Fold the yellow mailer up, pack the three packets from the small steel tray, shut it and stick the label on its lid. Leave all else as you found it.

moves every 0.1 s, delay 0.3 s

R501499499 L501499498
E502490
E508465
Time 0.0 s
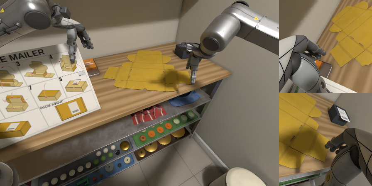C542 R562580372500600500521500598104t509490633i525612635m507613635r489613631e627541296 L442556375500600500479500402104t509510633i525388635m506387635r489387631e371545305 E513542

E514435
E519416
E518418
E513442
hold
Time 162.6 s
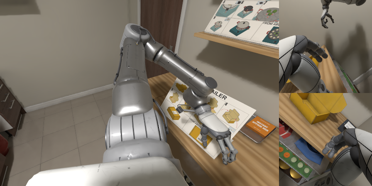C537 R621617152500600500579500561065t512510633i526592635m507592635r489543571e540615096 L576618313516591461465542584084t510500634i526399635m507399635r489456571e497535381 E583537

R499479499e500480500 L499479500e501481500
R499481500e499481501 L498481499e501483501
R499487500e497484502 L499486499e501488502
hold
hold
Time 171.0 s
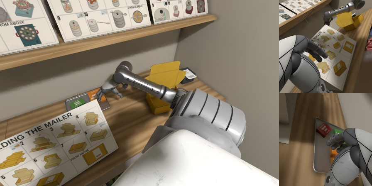C546 R455650382501600500401501483104t508483629i525619631m507618632r489618629e557617348 L394617214514591540469542415084t510500634i526399635m507399635r489457571e406532111 E446546

R456500537508484492500t500503501i500499500m499500500
R459499533508485492500t500502501i500502500m500501500
R474497521506490495500t500501501i500501500
hold
hold
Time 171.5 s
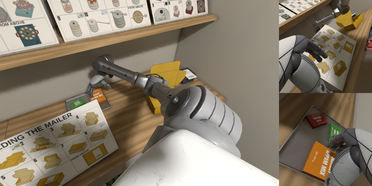C546 R434654402513599511411516457104t508485630i525615633m506616633r489618629e525605361 L394617214514591540469542415084t510500634i526399635m507399635r489457571e406532110 E446546

hold
hold
hold
R499500500
hold
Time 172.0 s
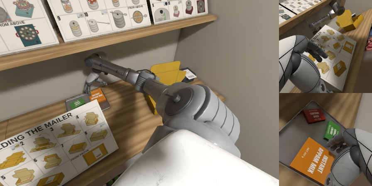C546 R430653406514598516415521452104t508486631i525616633m507617633r489618629e513600363 L394617214514591540469542415084t510500634i526399635m507399635r489456571e406532111 E446546

hold
hold
R493511496498499504500t500499499i500502499m500501499r500501499
R485523492495497509500m500502499
R485526491495497509500t500498499m500502499r500502499
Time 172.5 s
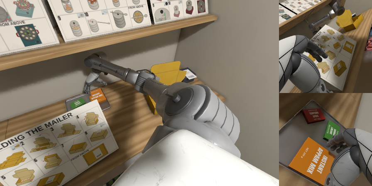C546 R430653406515598516414521452104t508486631i525616633m507617633r489618629e513600362 L394617214514591540469542415084t510500634i526399635m507399635r489456571e407532111 E446546

R490521494497498507500
R495516496
R500512498
R501510498
R501510499t500502501i500498501m500498501r500498501
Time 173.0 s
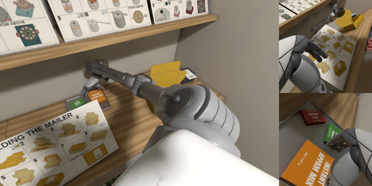C546 R423664403503599510415508448104t508484630i525618632m507619632r489619628e509603359 L394617214514591540469542415084t510500634i526399635m507399635r489456571e407532110 E446546

R500505499t500505501i500497501m500498500
R498501498499500500500t500502501i500498501m500498501r500498501
R497500497499500500500t500502501m499500500r500496502
R497499497t500505501i500498500m500499500r500495502
R497499497500500501500t500510502i500495501m500499500
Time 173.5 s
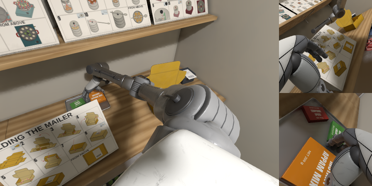C546 R423668403502599510415507448104t508486631i525616633m507618632r489618629e507604358 L394617214514591540469542415084t510500634i526399635m507399635r489457571e406532111 E446546

R498499497t500514503i500493502m500497501
R499499498499500502500t499512503
R499501498498500503500t500513504i500494503m500495502r500498500
R500501499498500503500t499509503i500494503r500496500
R501502499498499503500t499508502
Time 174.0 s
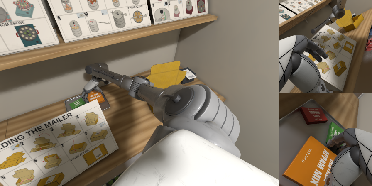C546 R421668401501600509415505448102t509494633i525610634m507614633r489613631e506604357 L394617214514591540469542415084t510500634i526399635m507399635r489456571e407532111 E446546

R503502500t499511502i499492502m500497501r500496500
R503502501t500513502i499490502m500495501r500495500
R503502501500500500500t500513502i500490502r500497501
Rt500513502r500497501
Rt500513502
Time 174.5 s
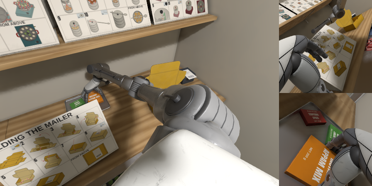C546 R420669401497600506415500448098t509495635i524610636m507609635r489608631e506605357 L394617214514591540469542415084t510500634i526399635m507399635r489456571e406532111 E446546

Rt500513502r500498500
Rt500513502
Rt499513502
R503501501t499513502r500497501
R503496501t499513502
R503489500t499512502
R502480500t500513502r500498500
R503473500500501501500t500513502i499493501
R513469497500504500500t500513502
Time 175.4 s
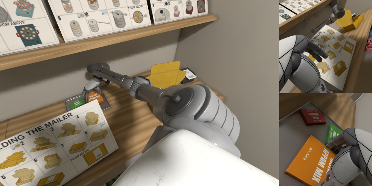C546 R421668401497600506415501448096t510495635i525608636m507608635r489608632e506605357 L394617214514591540469542415084t510500634i526399635m507399635r489456571e407532111 E446546

R526471494499509500500t500513502r500497501
R539479492498514500500t500513502
R548487490497517500500t499513502
R552491489497518500500t499513502r500498500
R552492488497518499500t499512502
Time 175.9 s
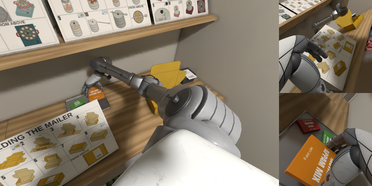C546 R428655400497600506410500456096t510496635i524608635m507608635r489608631e518606360 L394617214514591540469542415084t510500634i526399635m507399635r489456571e407532111 E446546

R551493487497518499500t499513502
R550492487497519499500t499513502
R546492485497519499500t499513502i500493502e546510477
R542492482498518500500t499513502r500497501
R538493478499518500500t499512502
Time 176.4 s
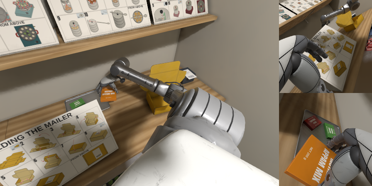C546 R454651394499600502401500487096t509495635i524608635m507608635r489608631e549612354 L394617214514591540469542415084t510500634i526399635m507399635r489456571e406532110 E446546

R535493477499519499500t499512502
R533493475499519499500t499513502r499498500
R532493475500518499500t499513502r499499500e524514467
R531494475500518500500t499513502r500499500e521514465
R532494476500519500500t499513502r500498500e519512465
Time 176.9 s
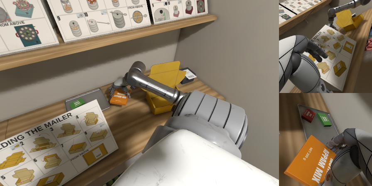C546 R475647384500600500403500522097t509495634i525608636m507608635r489608632e572617341 L394617214514591540469542415084t510500634i526399635m507399635r489456571e406532111 E446546

R535494479500519499500t499512502e519509465
R538495484499518499500t499512502
R543497492499518499500t499512502r500497501
R547499498499518499500t499513502
R550500504500518499500t499513502
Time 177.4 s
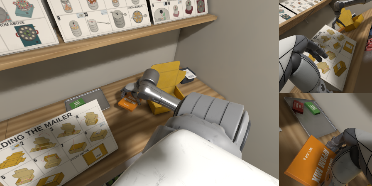C546 R492643373499600501416499554097t509495634i525608636m507608635r489608631e585624322 L394617215514591540469542415084t510500634i526399635m507399635r489456571e406532111 E446546

R552500509500518499500t499513502r500498500
R553501513500518498500t499512502
R552502516501518498500t499512502
R551503518501517497500t499512502
R550503521502517496500t499512502i500494501
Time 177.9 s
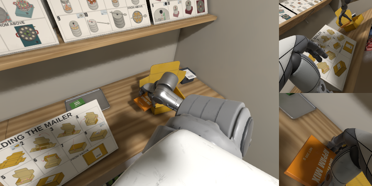C546 R517643374500600500438500578096t509495634i525608636m507608635r489608632e596623304 L394617215514591540469542415084t510500634i526399635m507399635r489456571e406533111 E446546

R549504523502517496500t499512502
R546504522501515496500t499512502r500497501
R529502514501509497500t499512502
R512501505t499512502
R502501501500501499500t499512502r500498500
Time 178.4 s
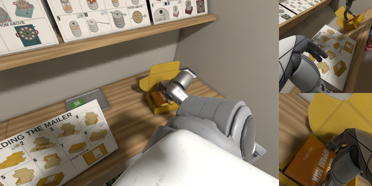C546 R543644385504600502465500594096t509495634i525608636m507608635r489608631e601621295 L393617215514591540469542415084t510500634i526399635m507399635r489456571e406533111 E446546

R500500500t499512502
Rt499512502
R500501500t499512502m499497501
R499511507t499512502
R498523513t499512502
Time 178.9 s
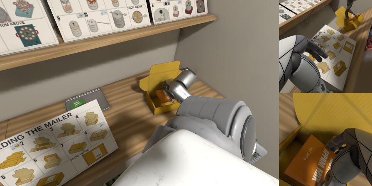C546 R548645387507600502471500596097t509495634i525608636m507608635r489608632e602621295 L393617215514591540469542415084t510500634i526399635m507399635r489456571e406533111 E446546

R498531511t499512501r500497501
R498533506t499512502i499494501m500497500
R500533502t499512502
R501531500t499512502r500498500
R501524499t499512502r500499500
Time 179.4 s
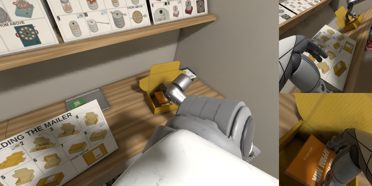C546 R547655392507600501471501596096t510495634i525608636m506608636r489608632e598623296 L393617215514591540469542415084t510500634i526399635m507399635r489456571e406533111 E446546

R500517499t499509501i500496501m500498500
R500509500t500503500i500499500m500499500r500499500
R501503500t500499500i500501500m500501500r500500501
Rr500501500
Rt500499500i500501500m500501500
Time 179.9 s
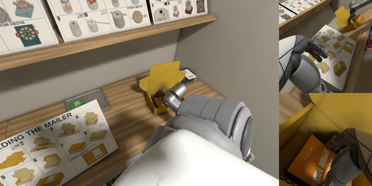C546 R546668392507600501471501596097t509495634i524608635m506608636r489608632e594628292 L393617215514591540469542415084t510500634i526399635m507399635r489456571e406533111 E446546

Rm500501500r500501500
Rt500498499i500502500m500503500r500502500
Rm500502500r500502500
hold
Rt500499500i500501500m500501500r500502500
hold
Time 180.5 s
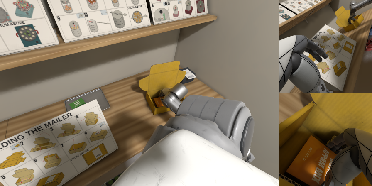C546 R547669392507600502471500596102t509492634i524611635m506610636r489610632e594628292 L393617215514591540469542415084t510500634i526399635m507399635r489456571e406533111 E446546

hold
Rm500501499
hold
Rm500502499
Rt500498500
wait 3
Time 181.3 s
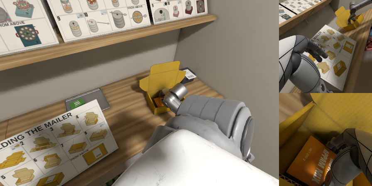C546 R547669392507600502471500596104t509492634i524612635m506612635r489613632e594628292 L393617215514591540469542415084t510500634i526399635m507399635r489456571e406533111 E446546

Rt500497499m500503500
Ri500502499
R501499499t500496499
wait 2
Rt500496498i500503499
hold
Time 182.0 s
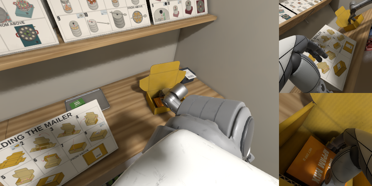C546 R547669392507600502471500596104t509491634i524611635m506612636r489613632e594628292 L393617215514591540469542415084t510500634i526399635m507399635r489456571e406533111 E446546

R501496500i500504498m501504499
R501477500i500502499
R502456499i501500500m500501499
R502445496t499498500
R500447492500499500500t499503500i500499500m500498500
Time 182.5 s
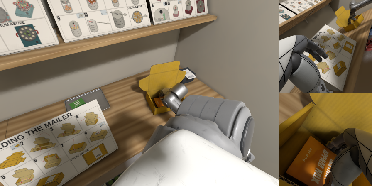C546 R547667392507600501471501596104t509491633i524612635m507612636r489613632e594628292 L393617215514591540469542415084t510500634i526399635m507399635r489456571e406533111 E446546

R491460486499495501500t500510502i500495501m500496501r500500499
R478475480499491502500t500514503i500494502m500495501
R466489476499487503500t500499501i501506499m499500500r500499500
R457498474498483503500t499494499i500510497m500503499
R453502476498482503500t499491498i500507498
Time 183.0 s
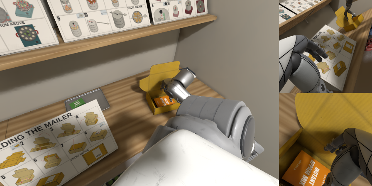C546 R544644388506600502466500594094t510496634i524603638m507610636r489612631e601621297 L393617215514591540469542415084t510500634i526399635m507399635r489456571e405533111 E446546

R452502478498481503500
R451501482498481503500r500501500
R450501486499481502500
R450501490499481501500e481505530
R451501493499481501500e478504533
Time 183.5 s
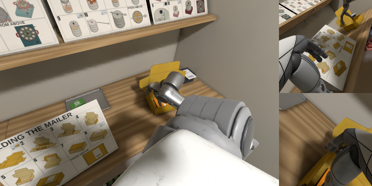C546 R521643376502600501440500580104t509491633i525611635m507612635r489612632e599621301 L393617215514591540469542415084t510500634i526399635m507399635r489456571e406533111 E446546

R454501498500480501500e479501535
R458502504500480501500e479497536
R463503512500481501500
R467504518500481501500
R469505521500481501500
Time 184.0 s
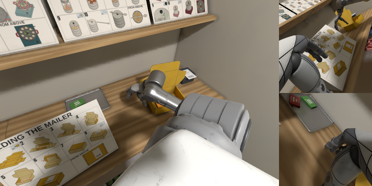C546 R496643372501600501416501554104t509490633i525611635m507612635r489613632e590623317 L394617215514591540469542415084t510500634i526399635m507399635r489456571e406532111 E446546

R470505523500481501500
R471505524500481501500
R471506523500481501500
R469505522500481501500e467490530
R468505521500481501500e462492528
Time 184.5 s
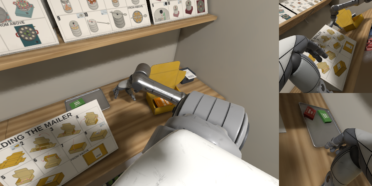C546 R478646381501600500403501522104t509490633i525611635m507612635r489613632e579617336 L394617215514591540469542415084t510500634i526399635m507399635r489456571e406532111 E446546

R463504516501482500500
R458504510502484498500
R452502503503485497500
R448502499504485497500
R447501497504485497500
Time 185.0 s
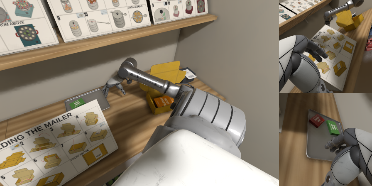C546 R461649391502600501401502488104t509490633i525611635m507612635r489613632e561612351 L394617214514591540469542415084t510500634i526399635m507399635r489456571e406532111 E446546

R446501496504486497500
R446501496504486497500
R446502496504486497500
R446502496504486497500
R446502495504486497500
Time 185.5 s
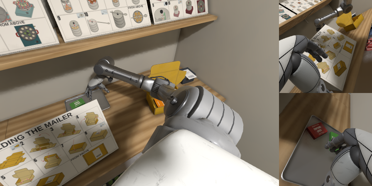C546 R433651390508599508408510462104t509490633i525611635m507612635r489613632e532608360 L394617214514591540469542415084t510500634i526399635m507399635r489456571e406532111 E446546

R446501495504486497500
R450501496504487497500
R469500498503492498500
R490499499
hold
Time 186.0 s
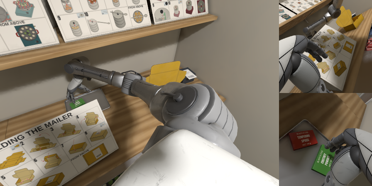C546 R405653388511598516421518441104t509490633i525611635m507612635r489613632e497598358 L394617214514591540469542415084t510500634i526399635m507399635r489456571e407532111 E446546

hold
hold
hold
R498509497496499505500
R497518494492498510500
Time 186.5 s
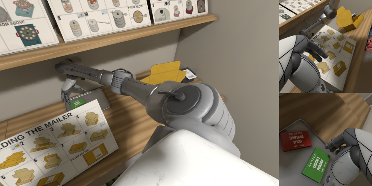C546 R399653388512598518425521438104t509490633i525611635m507612635r489613632e486593355 L394617214514591540469542415084t510500634i526399635m507399635r489456571e407532111 E446546

R499522494491498511500
R499520496493498509500
R500518498495498506500
R500516498
R501515498
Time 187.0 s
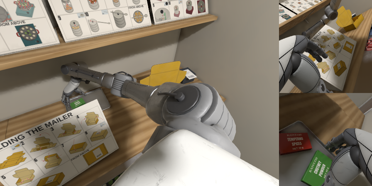C546 R397660386499600508425505435104t509490633i525611635m507612635r489613632e486596353 L394617214514591540469542415084t510500634i526399635m507399635r489456571e407532111 E446546

R502513499
R502508499
hold
Rm500500501
Rt501504501m500497501r500499500
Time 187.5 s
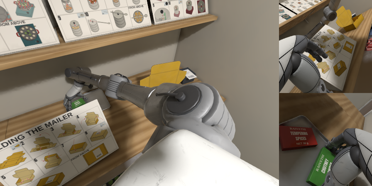C546 R397669385496600505426500433104t509490633i525611635m507612635r489613632e481595350 L394617214514591540469542415084t510500634i526399635m507399635r489456571e407532111 E446546

Rt501507500i500496500m500494500r500496500
Rt501506500i500496500
Rt501504500i500498500m500494501r500496500
Rt501505500m500494501r500496500
Rt500502500i500503498m500494500r500496500
Ri500507498m500495500r500496500
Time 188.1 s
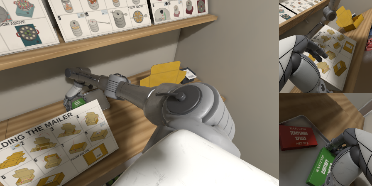C546 R396669385495600505426500433093t510497633i524606637m507607635r489609632e480595350 L394617214514591540469542415084t510500634i526399635m507399635r489456571e407532111 E446546

Rm500495500r500496500
Rm500495500r500496500
Rt500506501i501500500m500498500r500499500
Rt501512501i500496501m500498500
Rt501518501i500493502m500496501r500499500
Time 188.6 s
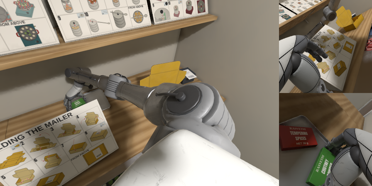C546 R396669385495600505426500433092t510498633i524611635m507603635r489603632e480595350 L394617214514591540469542415084t510500634i526399635m507399635r489456571e407532111 E446546

Rt500516501m500495501r500497500
Rt500515501m500493501
Rt500514500m500492500
Rt500514500r500496500
Rt500514500
R503499500t499514500
Rt499514500r500496501
Rt499514500i500498500
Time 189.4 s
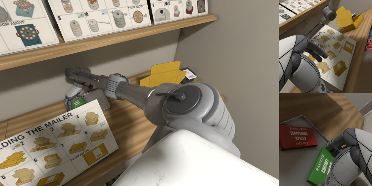C546 R396669386495600505426500433086t511502634i524607637m507603635r489603631e480595350 L394617214514591540469542415084t510500634i526399635m507399635r489456571e407532111 E446546

R503498499t499514500
R503493499t499514500i500499500r500497500
R502486499t499515500m500494500
R502477499500500501500t499516501
R502473499t499516501r500497500
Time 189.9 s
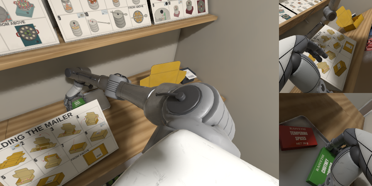C546 R397669386496600505425500433086t511501634i524606637m507602635r489602632e481595350 L394617214514591540469542415084t510500634i526399635m507399635r489456571e407532111 E446546

R502480500t499516501
Rt499516500i500501500
Rt499516500
Rt499516500
R504497500500501500500t498514500i500499500m500493500r500496501
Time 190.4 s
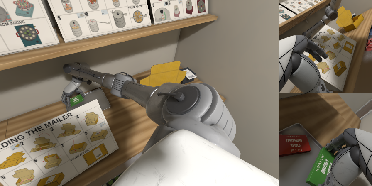C546 R397659385495600506425500433086t510501634i524605637m506602635r489602631e486596353 L394617214514591540469542415084t510500634i526399635m507399635r489456571e407532111 E446546

R515488501500504500500t498513500m500492500
R529480502499507500500t498513500
R544483503498510500500t498513500r500496500
R553490504498512500500t498514500
R557495505498514499500t498514500
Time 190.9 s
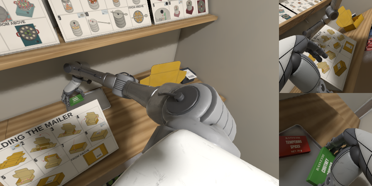C546 R399657386496600506424500435086t511503634i524606636m506603635r489603632e491598355 L394617214514591540469543415084t510500634i526399635m507399635r489456571e407532111 E446546

R558496505498514499500t497514500
R557496505497514499500t497513500
R557496505497514499500t497513500
R557496505498514499500t497514500i501500500
R556496504498514499500t497514500
